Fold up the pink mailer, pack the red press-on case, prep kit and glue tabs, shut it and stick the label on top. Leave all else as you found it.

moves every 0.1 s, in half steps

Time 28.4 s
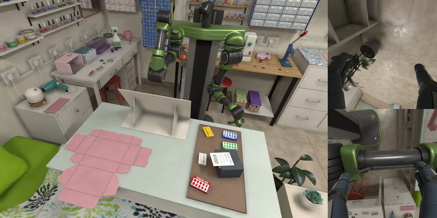C539 R505621567500600500474500403126t500425646i512574647m488574647e490645517 L663778516525588459530533589126t500575645i512426647m488426647e617727605

R499438502e498438499 L499438502e501448498
R501442503e500444500 L499442502e500448500
R501444503e500446500 L499444502e500448500
R501446503e500448500 L500446500e501448498
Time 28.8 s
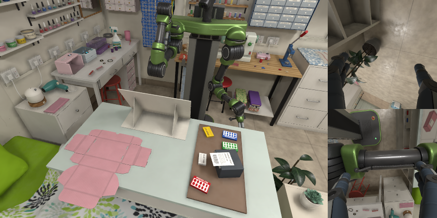C539 R505611567500600500474500403126t500425646i512574647m488574647e490635517 L662768516525588459530533589126t500575645i512426647m488426647e617718605

R501448503e500450500 L500448500e501448498
R501448503e500450500 L502448501e501448498
R501446503e500448500 L501446503e500448500
R499448502e500450500 L501448503e500448500
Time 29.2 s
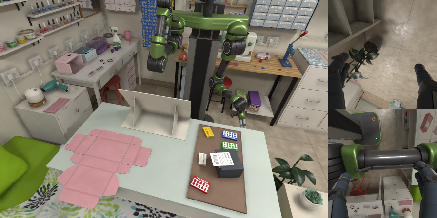C539 R505602567500600500474500403126t500425646i512574647m488574647e490626517 L663759516525588459530533589126t500575645i512426647m488426647e617709605

R499450502e500452500 L499450502e500448500
R499448502e500450500 L499448502e501448498
R501448503e500450500 L500448500e501448498
R501446503e500446500 L500444500e501448498
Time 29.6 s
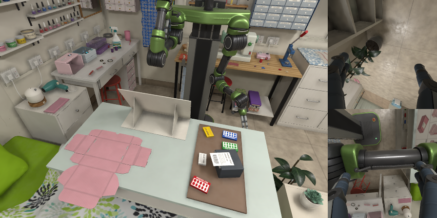C539 R505593567500600500474500403126t500425646i512574647m488574647e490617517 L662750516525588459530533589126t500575645i512426647m488426647e617700605

R501448504e500450500 L500448500e501448498
R501446503e500448500 L499446502e500448500
R501448503e500450500 L501448503e500448500
R501448503e500450500 L501446503e500448500
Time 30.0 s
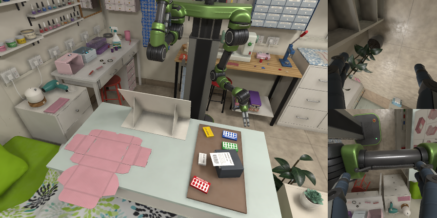C539 R505584567500600500474500403126t500425646i512574647m488574647e490608517 L662741516525588459530533589126t500575645i512426647m488426647e617691605

R501448503e500450500 L502448501e501448498
R501448503e500450500 L500448500e501448498
R499448502e500450500 L500448500e501448498
R499446502e500448500 L499446502e500448500
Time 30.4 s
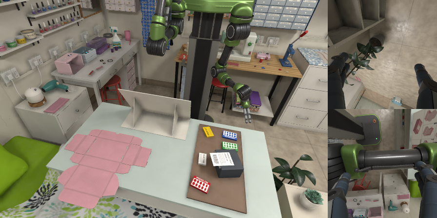C539 R505575567500600500474500403126t500425646i512574647m488574647e490599517 L662732516525588459530533589126t500575645i512426647m488426647e617682605

R499446504e500448500 L499446502e500448500
R501448504e500450500 L501448503e500448500
R501448503e500450500 L501448503e500448500
R501450503e500452500 L501450503e500448500
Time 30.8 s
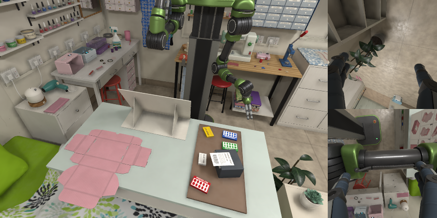C539 R505566567500600500474500403126t500425646i512574647m488574647e490590517 L663723516525588459530533589126t500575645i512426647m488426647e617673605

R501450503e500454500 L499452502e500448500
R501456503e500460500 L500458500e501448498
R501466503e500468500 L500466500e501454498
R501476503 L500476500e501468498
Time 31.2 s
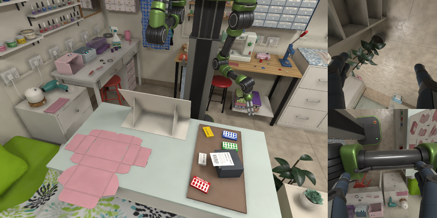C539 R505559567500600500474500403126t500425646i512574647m488574647e490582517 L662716516525588459530533589126t500575645i512426647m488426647e617664605

L501486503
hold
hold
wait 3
R499498504502500501500
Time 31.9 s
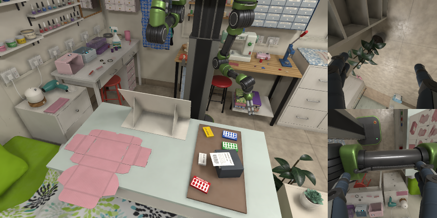C539 R505558567500600500474500403126t500425646i512574647m488574647e490581517 L663715516525588459530533589126t500575645i512426647m488426647e617662605

R496498507506498500500
R493498510513498500500 L500498500
R489498513520496498500
R487498515526496498500
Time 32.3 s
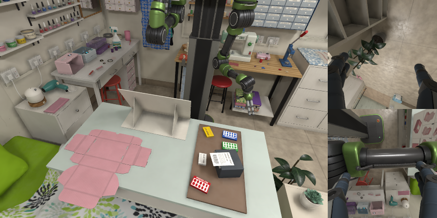C539 R504558568500600506475506403126t500425646i512574647m488574647e490583518 L663715516525588459530533589126t500575645i512426647m488426647e617662605

R482498517530494497500
R477496520537492495500
R472492523544490495500
R471490524549490492500
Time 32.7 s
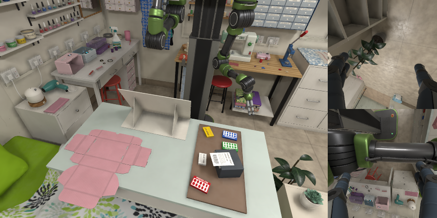C539 R500557571502596527480527406126t500425646i512574647m488574647e489591519 L663715516525588459530533589126t500575645i512426647m488426647e617663605

R469486526554490490500
R473484527559492487500
R476480530562494484500
R483476532565498479500
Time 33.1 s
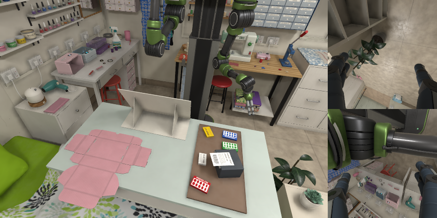C539 R496555576507581558488558419126t500425646i512574647m488574647e487605524 L662715516525588459530533589126t500575645i512426647m488426647e617663605

R492472533569502476500
R499466531572508471500
R500460525574510467500
R498454514576514465500
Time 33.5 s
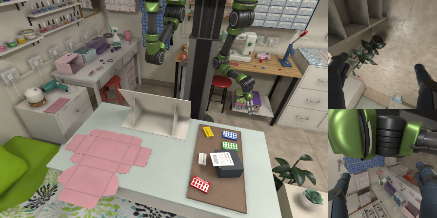C539 R495548582520549585498587451126t500425646i512574647m488574647e487622533 L662715516525588459530533589126t500575645i512426647m488426647e617662605

R494450500579514462500
R490448484584516462500
R485450468585518458500
R476454450587520456500
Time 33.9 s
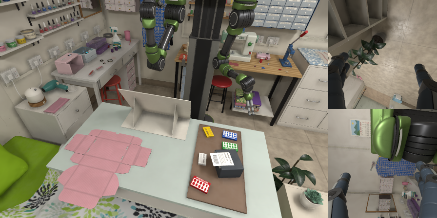C539 R493538580534498594517598496126t500425646i512574647m488574647e488640548 L662715516525588459530533589126t500575645i512426647m488426647e617663605

R468464435589522457500
R458478422592522456500
R451494409592524456500
R442514398594524454500
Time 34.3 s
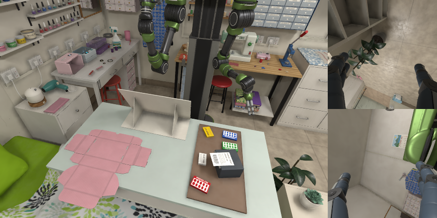C539 R487532566537442572544580542126t500425646i512574647m488574647e495655568 L662715516525588459530533589126t500575645i512426647m488426647e617663605

R438536392594524454500
R432560390596522455500
R430586392596520457500
R429612393596518455500
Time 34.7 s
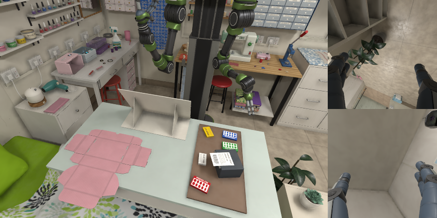C539 R475540546523405523567533567126t500425646i512574647m488574647e507665590 L662715516525588459530533589126t500575645i512426647m488426647e617663605

R425646392599516452500
R419686384605512447500
R409730379607510442500
R400760386605508435500
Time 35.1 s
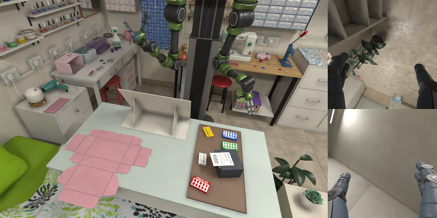C539 R460570524493407463573470562126t500425646i512574647m488574647e522667609 L663715516525588459530533589126t500575645i512426647m488426647e617663605

R392772411597512432500
R392758445588516436500
R395730479578518441500
R405696509568516446500
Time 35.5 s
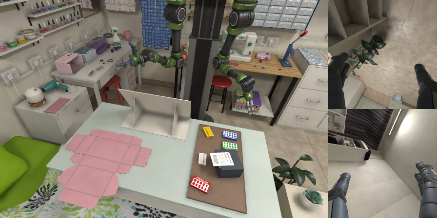C539 R441615511460448424555420526126t500425646i512574647m488574647e527666615 L663715516525588459530533589126t500575645i512426647m488426647e617663605

R415668530561514448500
R430648541554510450500
R445634548549508453500
R458624554544506453500
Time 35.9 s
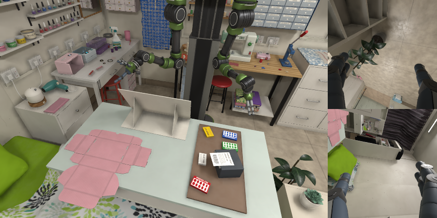C539 R427644517446489417529405493126t500425646i512574647m488574647e525667611 L662715516525588459530533589126t500575645i512426647m488426647e617663605

R472612556539504456500
R482600557535504457500
R493588556530502459500
R499576554527500462500
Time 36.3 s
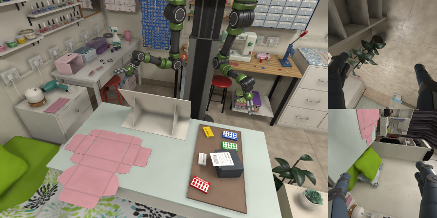C539 R423663526445521419504404472126t500425646i512574647m488574647e523667609 L662715516525588459530533589126t500575645i512426647m488426647e617663605

R504564552524500466500
R508554549520500469500
R509546543518498470500
R511538539515498473500
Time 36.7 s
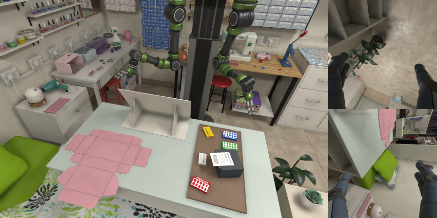C539 R424674535452541423486409460126t500425646i512574647m488574647e520667607 L662715516525588459530533589126t500575645i512426647m488426647e617663605

R511530533511498478500
R510522526509500484500
R508516519506500487500
R506510513505500491500
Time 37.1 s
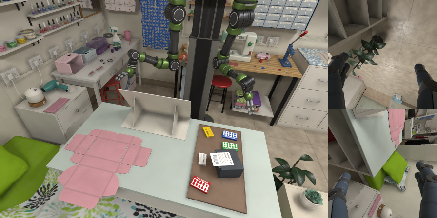C539 R426679539457551425476414455126t500425646i512574647m488574647e519667606 L662715516525588459530533589126t500575645i512426647m488426647e617663605

R504506508
hold
hold
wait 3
R501496503
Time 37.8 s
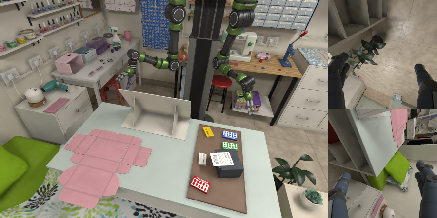C539 R426680540459553426474415454126t500425646i512574647m488574647e518667606 L662715516525588459530533589126t500575645i512426647m488426647e617663605

R503496503
hold
hold
hold
L462480467510530514500t500496500i500504500m500504500
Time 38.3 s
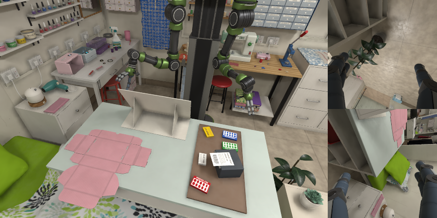C539 R427680541459553426474415454126t500425646i512574647m488574647e519667606 L662715516525588459530533589126t500575645i512426647m488426647e617663605

L423462433519562525500t500488500i500512500m500512500
R500500500501500498500 L386444417515586526500t500488500i500512500m500512500
L370438427504594520500t500489500i500511500m500511500
L360434445494590513500t500489500i500511500m500511500
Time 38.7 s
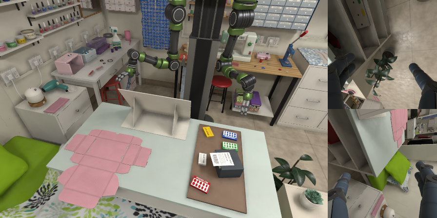C539 R427680540459553426474415453126t500425646i512574647m488574647e518667606 L646708504497592462561532573107t500563646i512439647m488439647e623665597

L354428458489584509500t500489500i500511500m500511500
L352426465485580508500t500489500i500511500m500511500
L350424469483578507500t500489500i500511500m500511500
L352426470484578505500t500489500i500511500m500511500
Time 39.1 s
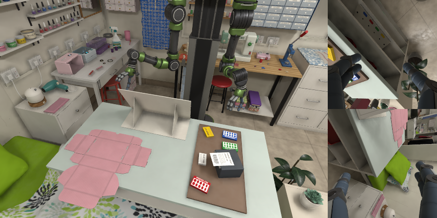C539 R427680541459553426474416453126t500425646i512574647m488574647e518667606 L620695497474589462586539534081t500549646i512452647m488452647e627666594

R502498501 L352424470484578505500t500494500i500505500m500505500
L352424470486578504500t500492499i500506499m500506499
L351422467486578504500t500498500i500503500m500503500
L351420467486576504500t500493499i500506499m500506499
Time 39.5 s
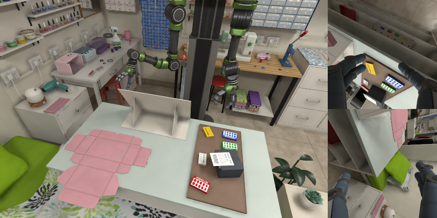C539 R427680540459554426474416453126t500425646i512574647m488574647e518667606 L594683492457586471590541489064t500541645i512459646m488459646e627667582

L353418468487576502500t500481496i500515498m500515498
L353416468485576500500t500495500i500504500m500504500
L353416466486576498500t500504501i500498501m500498501
L355414467485574495500
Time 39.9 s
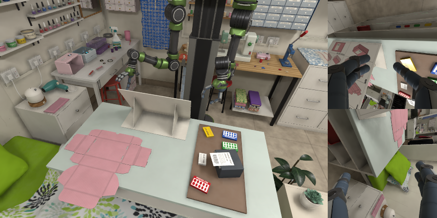C539 R427680540459554426474416453126t500425646i512574647m488574647e518667606 L568669486448584487576538447050t500533645i512466646m488466646e618666564

L355414467483572495500
L357410467482572492500
L357410467478570489500t500501500
L359406468476568484500
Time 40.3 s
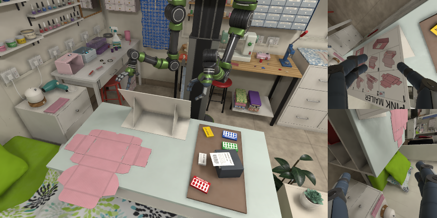C539 R427680540459554426474416453126t500425646i512574647m488574647e518667606 L543654480450587500548528417059t500539646i512463647m488463647e602658546

L359406468472566483500
L360406466467562479500
L359410461461560477500
L357426454457556476500
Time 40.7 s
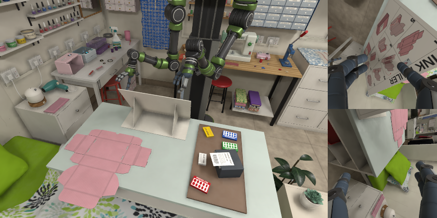C539 R426680540459554426474416453126t500425646i512574647m488574647e518667606 L519638473462593501514507401059t500539646i512463647m488463647e582644535

L358450446458554474500
L362492439466550475500
L373524438476546476500
L413532456488530484500
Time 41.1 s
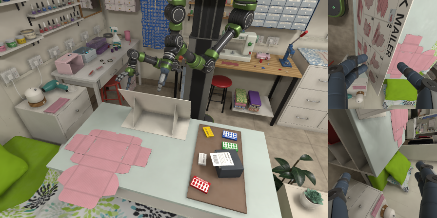C539 R426680540459554426474416453126t500425646i512574647m488574647e518667606 L494634463477597492482488402059t500539646i512463647m488463647e567629531

L459522478494516492500
hold
hold
hold
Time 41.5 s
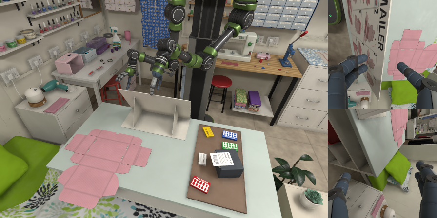C539 R427680540459554426474416453126t500425646i512574647m488574647e518667606 L489637460480598491475486404059t500539646i512463647m488463647e564626530

hold
L503500499
Lt500496500i500504500m500504500
L502508501t500496499i500503499m500503499
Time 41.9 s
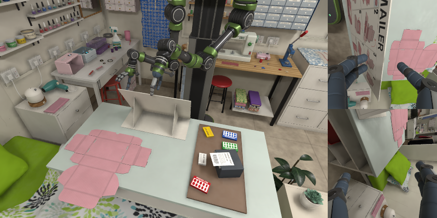C539 R426680540459554426474416453126t500425646i512574647m488574647e518667606 L489637460480598491475486404058t500538646i512463647m488463647e565626530

L501520504t500486497i500511498m500511498
L501534504t500497500i500503500m500503500
L501542503t500488498i500510499m500510499
L503546503t500505502i500497501m500497501
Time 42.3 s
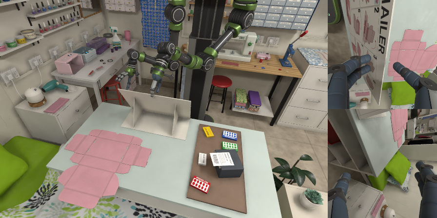C539 R427680540459554426474416453126t500425646i512574647m488574647e518667606 L489642461480598491475486404042t500529644i512470646m488470646e566628531

L504546501t500505501
L504532501
hold
Lt500501500
